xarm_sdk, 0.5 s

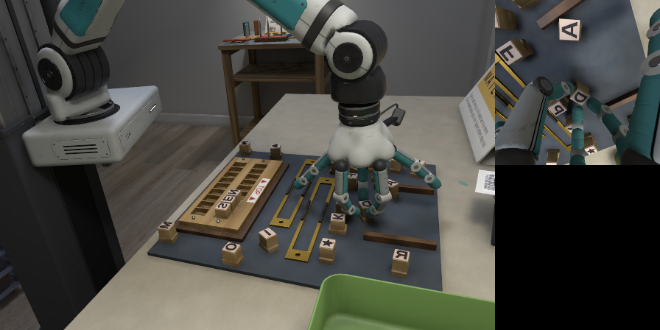R 634 -252 40, 7 1 -100, -19 -98 -3, 28, tips 0 -22 147, 112 -36 129, 13 18 147, -13 18 147, -113 -36 129. Base. Camera 523 -822 408, -12 89 -45, 99 8 -10
arm.set_servo_cartesian([634.2, -251.6, 39.6, -178.5, -3.8, -11.1])
arm.set_gripper_position(150)
arm.move_thumb(0.0, -21.8, 146.7)
arm.move_index(112.4, -36.2, 129.1)
arm.move_middle(12.9, 18.1, 146.7)
arm.move_ring(-12.6, 17.8, 146.7)
arm.move_little(-112.7, -36.3, 129.5)
base.move(0.0, 0.0, 0.0)

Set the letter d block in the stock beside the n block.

arm.set_servo_cartesian([634.1, -251.2, 36.2, -178.5, -3.9, -11.1])
arm.set_gripper_position(108)
arm.move_thumb(0.0, -17.7, 145.7)
arm.move_index(110.9, -36.2, 130.6)
arm.move_middle(10.6, 15.2, 146.0)
arm.move_ring(-10.7, 14.4, 145.9)
arm.move_little(-110.9, -36.2, 130.7)
